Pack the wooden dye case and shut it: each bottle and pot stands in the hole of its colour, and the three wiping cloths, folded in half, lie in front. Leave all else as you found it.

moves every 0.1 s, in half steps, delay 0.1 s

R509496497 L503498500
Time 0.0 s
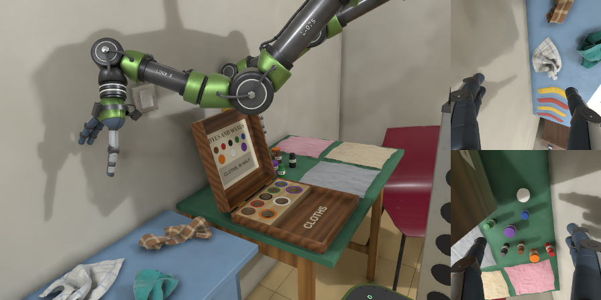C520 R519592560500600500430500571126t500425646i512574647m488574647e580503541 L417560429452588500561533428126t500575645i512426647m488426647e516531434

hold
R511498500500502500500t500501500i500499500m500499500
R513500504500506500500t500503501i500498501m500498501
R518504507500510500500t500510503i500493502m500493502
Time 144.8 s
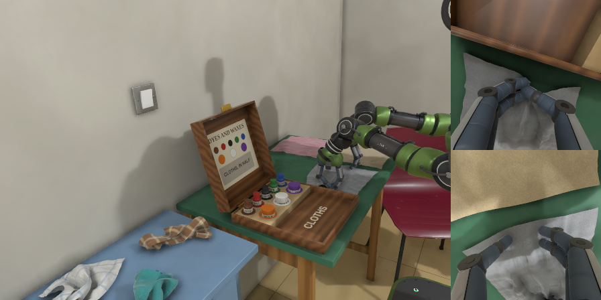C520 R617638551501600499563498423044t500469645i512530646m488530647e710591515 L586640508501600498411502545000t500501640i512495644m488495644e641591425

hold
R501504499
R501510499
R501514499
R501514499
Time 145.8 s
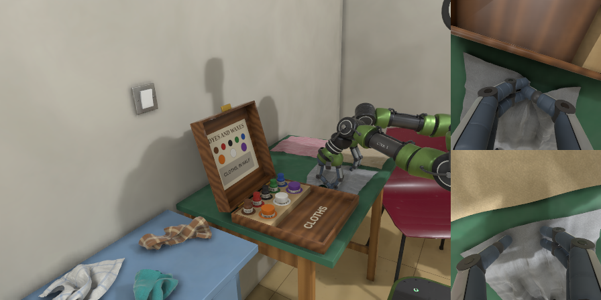C520 R617640551501600500563499423044t500469645i512531646m488530647e710591515 L586640508501600498411502545000t500501640i512496644m488495644e641591425

hold
Rt500508499i500494499m500494499
Rt500516496i500488498m500487497
R503508497t500522493i500483496m500483496
Rt500518494i500487497
Rt500507499i500491499m500494500
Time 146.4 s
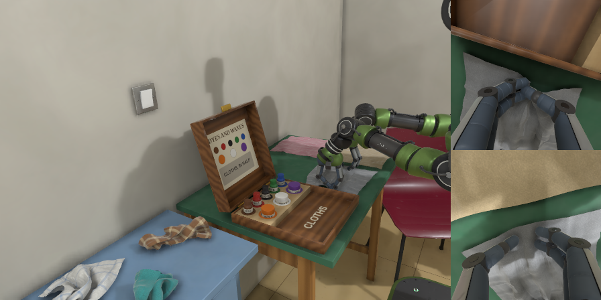C520 R617640550501600499563498423011t500489639i512519644m488515643e710591514 L586640508501600498411502545000t500501640i512496644m488495644e641591425

Rt500484506i500508503m500511504
Rt500481506i500512503m500514503
Rt500487504i500511504m500512503
Rt500490503i500510503m500510502
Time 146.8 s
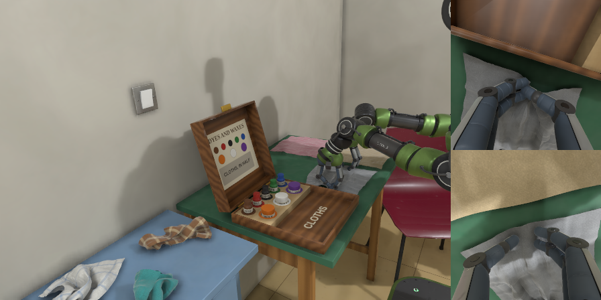C520 R617640551501600499563499423028t500478644i512524646m488523646e710591515 L586640508501600498411502545000t500501640i512496644m488495644e641591425

R503506500t500491502
Rt500491502i500509502m500506501
Rt500493502i500506502m500503501
Rt500494502i500506502
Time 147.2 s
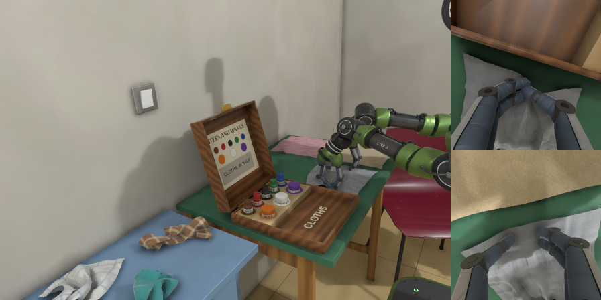C520 R616640551501600499563499423033t500475645i512524647m488526647e710591515 L586640508501600498411502545000t500501640i512496644m488496644e641591425

Rt500500501i500500501m500499500
Rt500510497i500492498m500491498
Rt500518494i500485496m500485496
Rt500521492i500482495m500483495
Rt500515494i500482495m500487496
Rt500507498i500488497m500493498 Lt500490495
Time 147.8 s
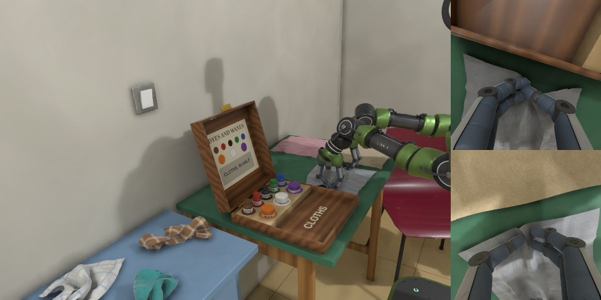C520 R617640551502600499563498423000t500494638i512511643m488510642e710591515 L586640508501600498411502545000t500501640i512496644m488496644e641591425

Rt500499502i500496500m500499501
Rt500496504i500501502m500502502 Lm500510495
Rt500495504m500502502 Lm500510496
Rt500492504i500505503m500505503
Rt500490504i500508503m500508503 Lt500506506i500500503m500499503
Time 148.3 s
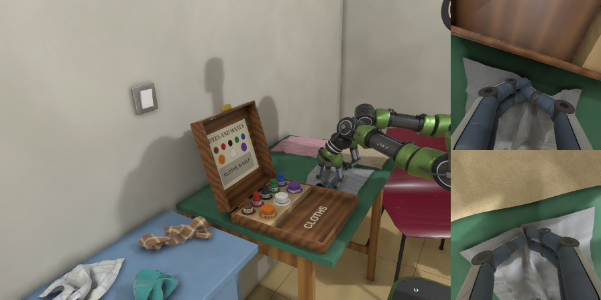C520 R617640551501600499563498423001t500492642i512509644m488510644e710591515 L586640508501600498411502545000t500500640i512496644m488496644e641591425

Rt500489504i500509503m500508503 Lm500500503
Rt500489504i500510503m500509503 Lt500504504i500501502m500501502
Rt500488503i500509502m500508502 Lt500499502i500504501m500503501
Rt500488503i500509502m500508502 Lt500498501i500504500m500504500
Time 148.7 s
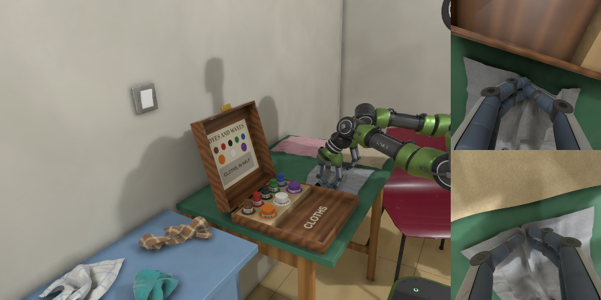C520 R617640551501600499563499423011t500487644i512515645m488515646e710591515 L586639509501600499411502545000t500503644i512496647m488496646e641591425

Rt500488503i500508502m500507502 Lt500496499i500505498m500505498
Rt500499501i500500501m500500501 Lt500487493i500512494m500512494
Rt500509497i500493498m500493498 Lt500480488i500518490m500518490
Rt500516494i500487496m500487496
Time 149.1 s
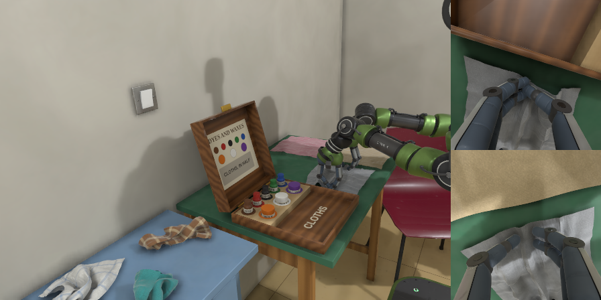C520 R617640551501600499563499423018t500483645i512518646m488518646e710591515 L586639508501600499411502545000t500502644i512497647m488497647e641591425

Rt500519491i500484494m500484494
Ri500486495 Lt500484490
Rt500507497i500491497m500491497
Ri500492498
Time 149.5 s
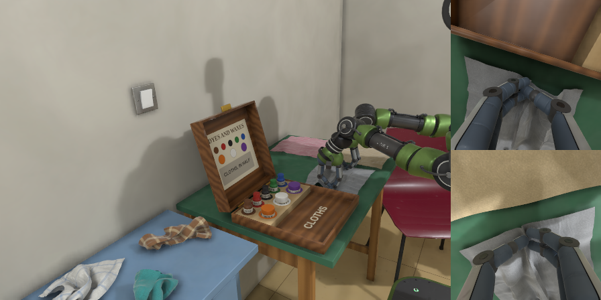C520 R617640551501600499563498423000t500496640i512509643m488509644e710591514 L586639508501600498411502545000t500499643i512498647m488498646e641591425

Rt500508497i500492497m500491497
Ri500491497m500490497
Rt500509496
Ri500490496m500490496
Rt500510496i500490496
R500500500m500490496 L500500500
Rm500489496
Rt500510495i500489496
hold
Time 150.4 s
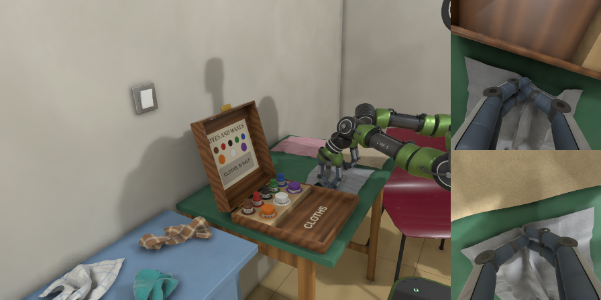C520 R617640551501600499563498423000t500496641i512508644m488508645e710591515 L586639508501600498411502545000t500500643i512498646m488498646e641591425

hold
Rt500511495i500488495m500489495
hold
hold
Rm500488495
Rt500511494
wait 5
R501498499 L500498500
R501496499 L501496499
R501490499 L501492499501500501500
R501486499501500501500i500488495 L501488499
R501484499 L501484499
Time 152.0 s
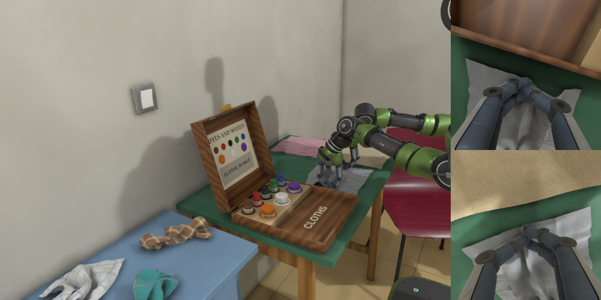C520 R617639551501600499563498423000t500497641i512508645m488507644e710591514 L586638508501600499411502545000t500500643i512498646m488498646e641591425

R501484499 L501484499501500501500
R501482499t500512494 L501484499
R501482499501500501500 L501486499501500501500
R501486499 L501488499
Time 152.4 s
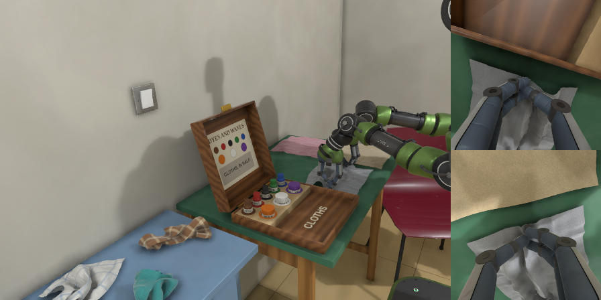C520 R617636551501600500563499423000t500497641i512508645m488507645e710591514 L586636508500600499411501545000t500500643i512498646m488498646e641591425

R503490500i500488495 L501490499501500501500t500506502i500498500m500498500
hold
Lt500504502i500499500m500499500
Rm500488495 Lt500496498i500505497m500505497
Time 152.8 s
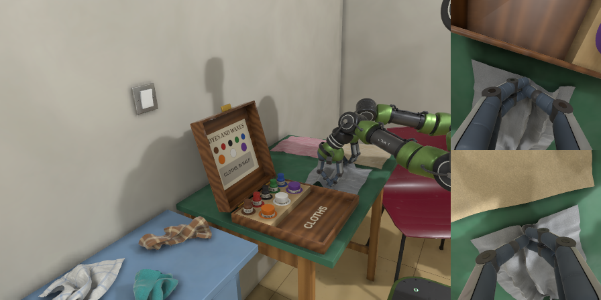C520 R617635551500600500563500423000t500497642i512508645m488506645e710591514 L586635508500600500411500545000t500502644i512497646m488496646e642591425

Ri500487494 Lt500498500i500503499m500503499
R501498499 Lt500501500i500501499m500501499
hold
Li500500499m500500499
Li500501499m500501499
Lt500499500
L503498503t500500501
R500500497 L505498514499500499500t500501500
R499502496 L508498520497500497500t500502500i500500499m500501500
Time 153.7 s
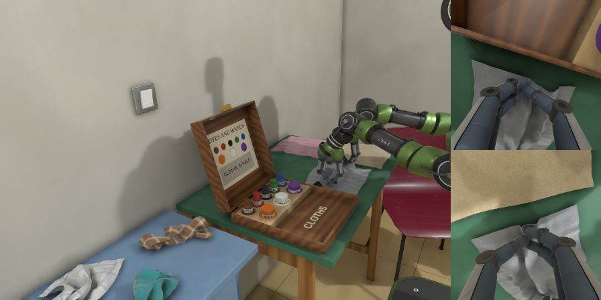C520 R617635551500600500563500423000t500496642i512508645m488506645e710591514 L586635509500600500411500545000t500503644i512496646m488496646e641591425

R497502494 Lt500512501i500491501m500491501
R497502494 L504502507t500524502i500479501m500479501
R497502494 L503510500t500525502i500479501m500478501
L501518499t500520500i500480500m500479500
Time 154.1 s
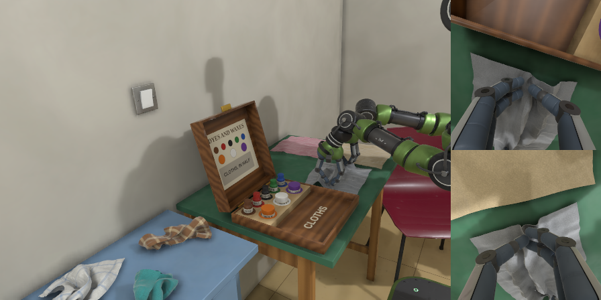C520 R616635550500600500563500423000t500496642i512508645m488506645e710591515 L587635511501600499411502545024t500522646i512481647m488481647e640591427

L501522499t500511500m500488500
L500520500t500505500
L500518500
L501514499
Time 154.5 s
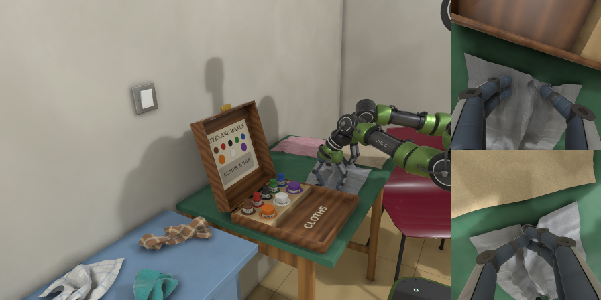C520 R616636550500600500563500423000t500496642i512508645m488506645e710591515 L587639511501600499411502545045t500532645i512469647m488469647e640591427

L501512499
Lm500500499
L503510497
Li500501500
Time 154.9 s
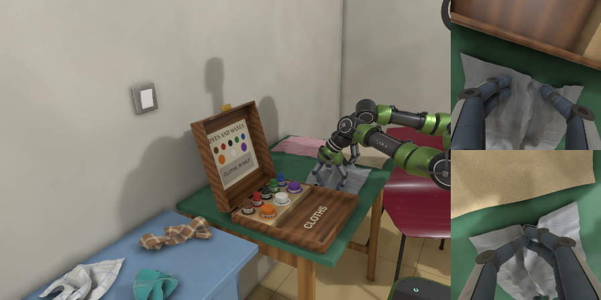C520 R616636550500600500563500423000t500496642i512508645m488506645e710591515 L587639511500600499411501545045t500532645i512469647m488469646e640591427

Lt500500501
hold
L501508499500500497500
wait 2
L503510497i500502500
Lt500499500i500504499m500502500
Lt500492498i500507498m500505499
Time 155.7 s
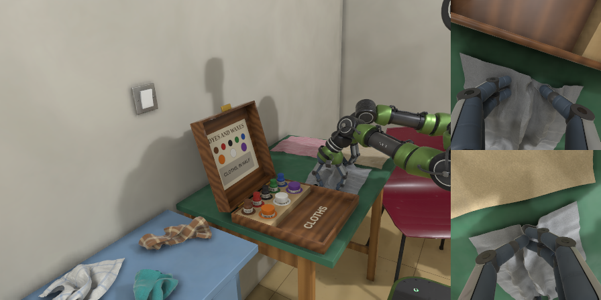C520 R616636550500600500563500423000t500496642i512508645m488506645e710591515 L587639511501600500411501545045t500531645i512468647m488469646e640591427

Lt500484495i500513497m500512498
Lt500477493i500516496m500516496
Li500513497
Lt500488497i500509498m500512498
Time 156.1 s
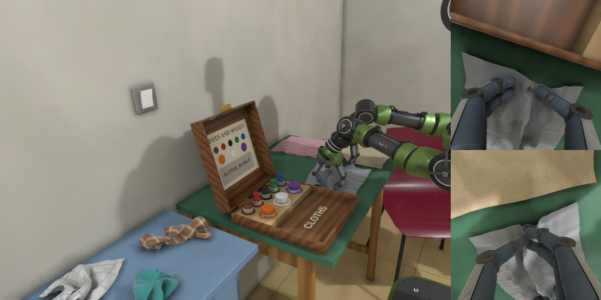C520 R616636550500600500563500423000t500496642i512508645m488506645e710591515 L587640511501600499411502545019t500515641i512481644m488478644e640591427

Lt500498501i500504500m500506500
Lt500503503i500501501m500502501
Lt500506504i500498502m500499502
Lt500511504i500493503m500495502
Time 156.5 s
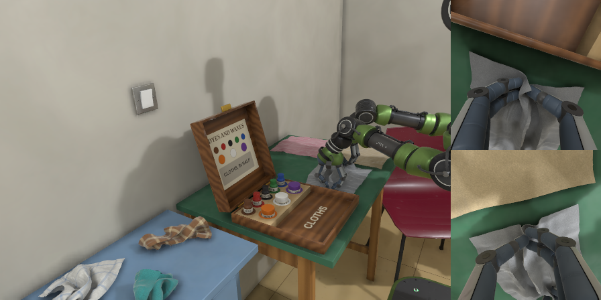C520 R616636550500600500563500423000t500496642i512508645m488506645e710591515 L587640511502600499411502545009t500511641i512486643m488483644e640591427

Lt500514504i500490503m500493503
Lt500514504i500490503m500492503
Lt500514504i500489503m500491503
Lt500514503i500490502m500491502
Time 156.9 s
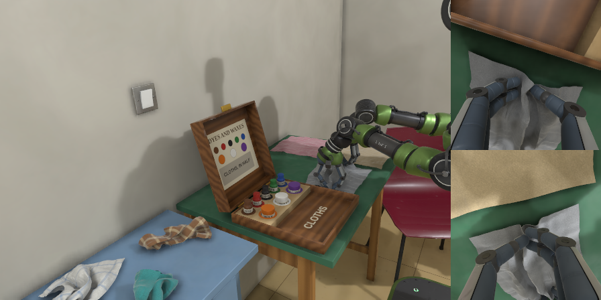C520 R616636550500600500563500423000t500496642i512508645m488506645e710591515 L587640511502600499411502545020t500518644i512481645m488481645e640591427

Lt500514503i500490502m500491502
Lt500514503m500492502
Li500493502m500493502
Lt500506502i500499501m500498501
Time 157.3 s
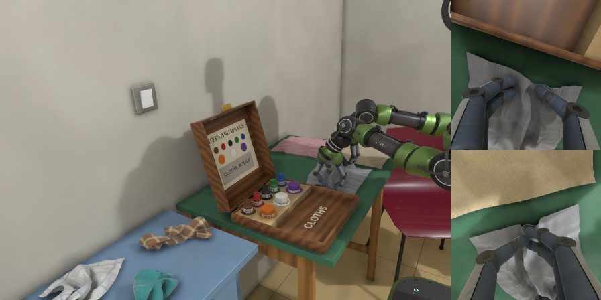C520 R616636550500600500563500423000t500496642i512508645m488506645e710591515 L587639511501600499411501545032t500524645i512475647m488476647e640591427

Lt500495499i500505499m500505499
Lt500487496i500511497m500511497
Lt500481493i500516495m500516495
Lt500483493m500516495
Lt500489496i500512497m500516496
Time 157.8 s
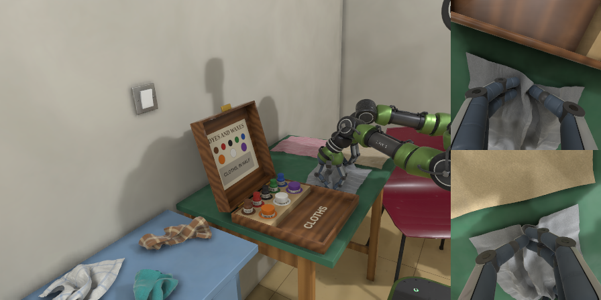C520 R616636550500600500563500423000t500496642i512508645m488506645e710591515 L587640511502600499411502545002t500506639i512488642m488487643e640591427

Lt500497500i500504500m500508499
Lt500503503i500499502m500503501
Lt500504503m500502501
Lt500507504i500496503m500498502
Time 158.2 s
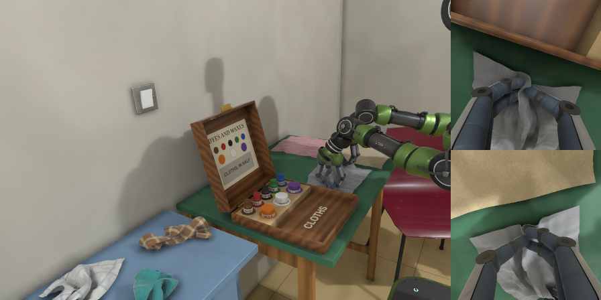C520 R616635550500600500563500423000t500496642i512508645m488506645e710591515 L587640511502600499411502545002t500508641i512490643m488488644e640591427

Lt500509504i500494503m500496502
Lt500509504i500494503m500496503
Lt500504502i500497502m500498501
Lt500496499i500503499m500503499
Lt500489495i500508497m500509497
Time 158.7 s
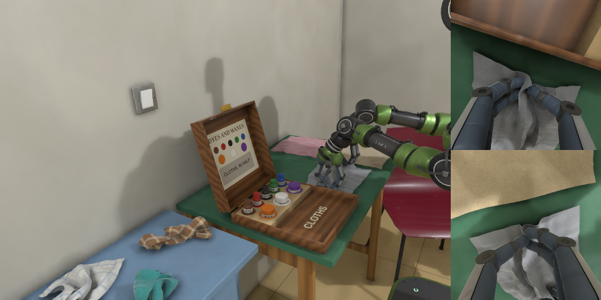C520 R616636550500600500563500423000t500496642i512508645m488506645e710591515 L587640511502600499411502545006t500511643i512489645m488487645e640591427

hold
Lt500489495i500510497m500511497
Lt500490495i500510496m500511496
Lm500512496
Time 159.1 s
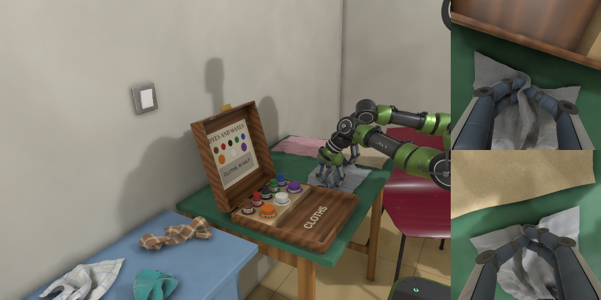C520 R616635550500600500563500423000t500496642i512508645m488506645e710591515 L587640511502600499411502545000t500505641i512492644m488490644e640591427

Li500511496
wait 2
L499502499t500490496
R500498500 L499498499
R500494500 L499492499
R500490500 L500486500500500503500t500489494i500512495m500513495
R501486499 L501478499
R503484497 L501472499503500503500
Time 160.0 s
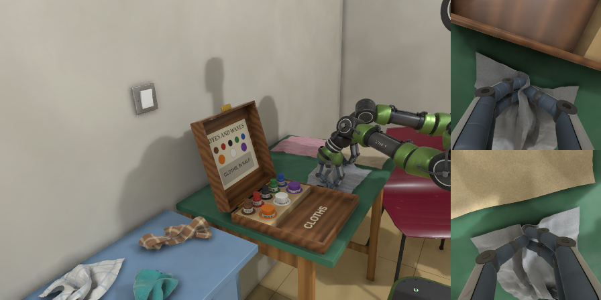C520 R616635550500600500563500423000t500496642i512508645m488506645e710591515 L587639511501600499411502545000t500505641i512492644m488490645e640591427

R503482497 L503468497
R501478499 L501466499
R501474499 L501464499
R501470499 L500464500
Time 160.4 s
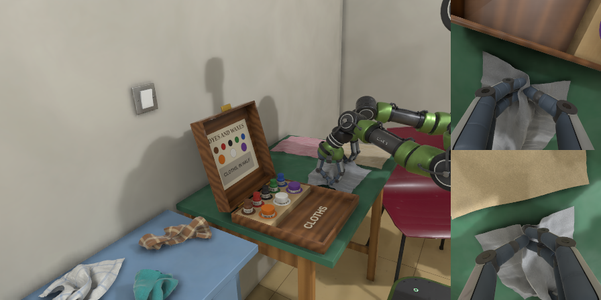C520 R616632550500600500563500423000t500496642i512508645m488506645e709591515 L587634511500600500411500545000t500505641i512492644m488491645e640591427

R501466499 L500462500
R503464500 L500460500
R503460500 L501456499
R503460500 L501456499
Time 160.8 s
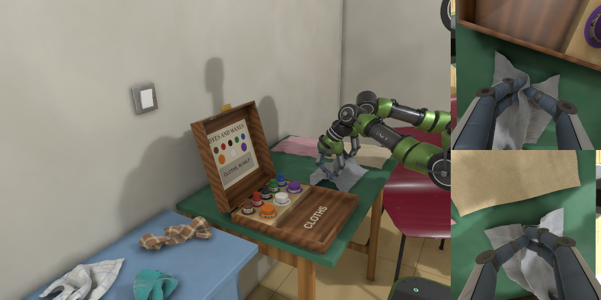C520 R616626550500600500563500423000t500496642i512508645m488506645e708591515 L587627511500600500411500545000t500505641i512492644m488491645e640591428

R501458499 L500456500
R501458499 L500458500
R501458499 L501458499
R501460499 L501456499
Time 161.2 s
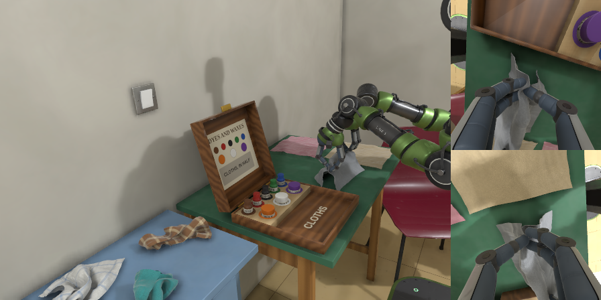C520 R616619550500600500563500423000t500496642i512508645m488506645e706591516 L587620511500600500411500545000t500505641i512492644m488491645e639591430

R501460499 L501456499
R501458499 L500456500
R503458500 L500458500
R503458500 L501458499
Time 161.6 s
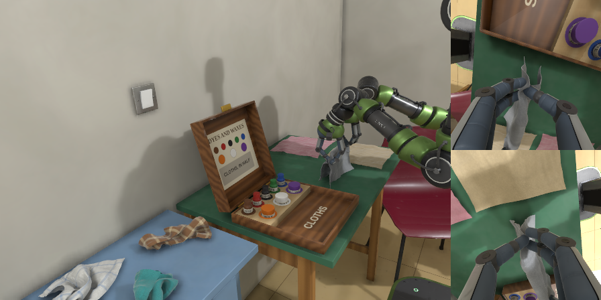C520 R616612550500600500563500423000t500497642i512508645m488506645e704591516 L587613511500600500411500545000t500505641i512492644m488491645e637591433

R503458500 L501456499
R501458499 L501456499
R503462497 L501460499
R503466497 L501466499
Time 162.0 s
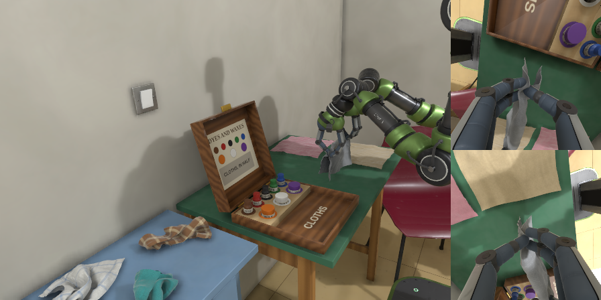C520 R617605550500600500563500423000t500497642i512508645m488506645e701591517 L587605511500600500411500545000t500505641i512492644m488491645e636591436

R501474499 L500474500
R501482499 L500480500
hold
hold
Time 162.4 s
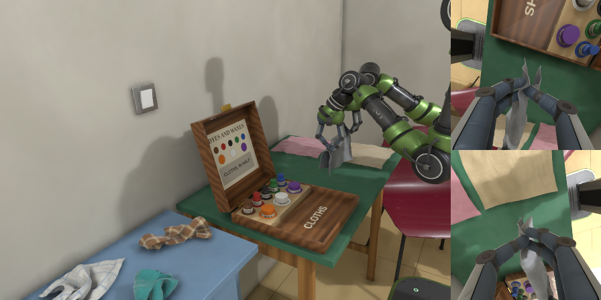C520 R617601550500600500563500423000t500497642i512508645m488506645e699591517 L587601511500600500411500545000t500505641i512492644m488491645e635590438

hold
hold
hold
hold
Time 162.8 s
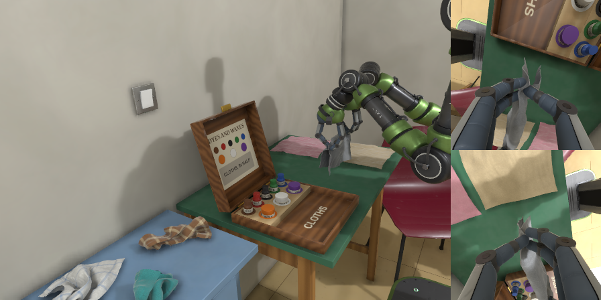C520 R617601550500600500563500423000t500497642i512508645m488506645e699591517 L586601511501600500411500545000t500505641i512492644m488491645e635590438

hold
hold
hold
hold
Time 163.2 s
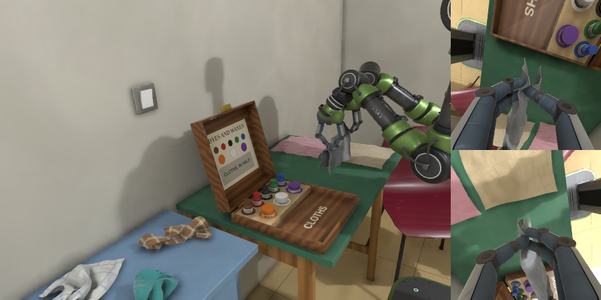C520 R617601550500600500563500423000t500497642i512508645m488506645e699591517 L586601511501600500411500545000t500505641i512492644m488491645e635590438

hold
hold
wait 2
B500503500
B500510500
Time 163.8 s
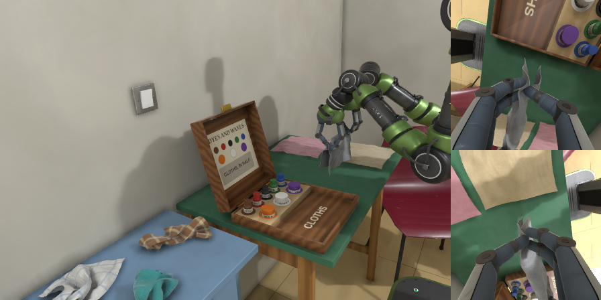C520 R617601550500600500563500423000t500497642i512508645m488506645e698591517 L586601511501600500411500545000t500505641i512492644m488491645e635590438

B500522500
B500534499
B500546499
L496500490 B500554499
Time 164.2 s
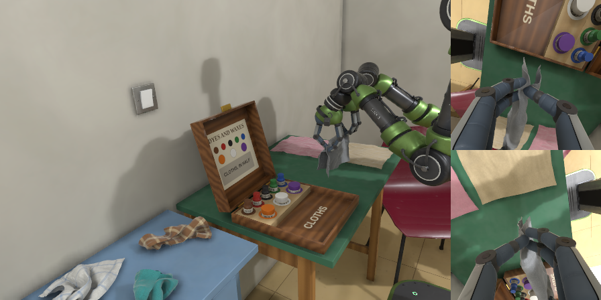C520 R611601542500600500563500423000t500496642i512508645m488506645e691591507 L581601504500600500411500545000t500505641i512492644m488491645e627590428

B500561499
B499565499
B499568499
B500568499
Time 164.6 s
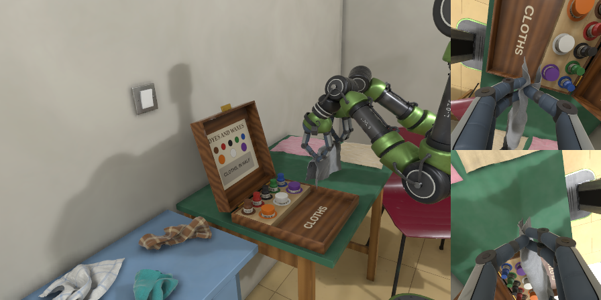C520 R595601522500600500563500422000t500496642i512508645m488506645e675591486 L565601483501600500411500545000t500505641i512492644m488491645e611590407

R501498499 B500566499
B500561499
B500555499
B500547499
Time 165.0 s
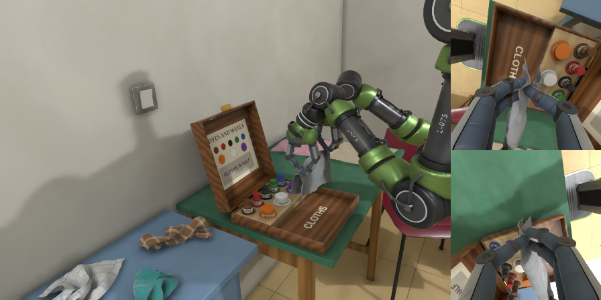C520 R576601498501600500563500422000t500497642i512508645m488506645e658591466 L546601460501600500411501545000t500505641i512492644m488491645e594590387

B499537500
B499526500
B500514500
hold
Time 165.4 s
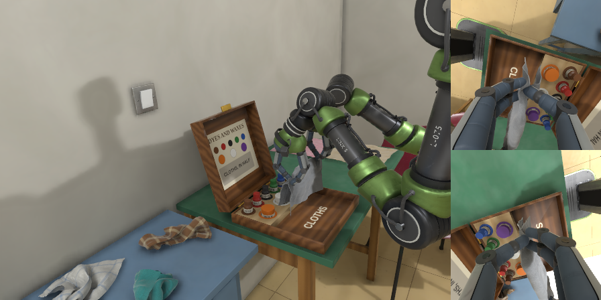C520 R569601489501600500563500422000t500497642i512508645m488506645e651591456 L539601451501600500411500546000t500505641i512492644m488491645e587590377

R504500504499500501500
hold
hold
L500498494501500501500
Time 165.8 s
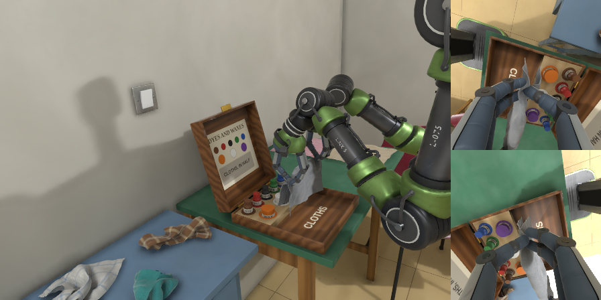C520 R570601490500600499563500422000t500496642i512508645m488506645e651591457 L539601452500600500411500546000t500505641i512492644m488491645e587590378

hold
hold
hold
hold
